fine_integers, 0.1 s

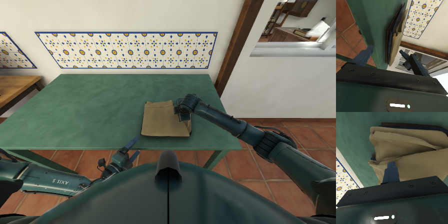R 541 -64 888, 50 10 -86, -85 -14 -51, 0. L 355 153 855, 86 -46 -23, 20 -12 97, 99. Base. Head 0 48. Camera 108 0 1382, 67 0 -74, 0 -100 0
54084,-6404,88828,-20482,17362,-4563,0,35508,15311,85526,16088,9547,7706,9864,0,0,0,16,8380

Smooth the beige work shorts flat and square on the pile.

54076,-6398,88188,-20487,17362,-4560,0,35507,15303,85525,16088,9546,7706,9864,-1,-13,0,16,8378
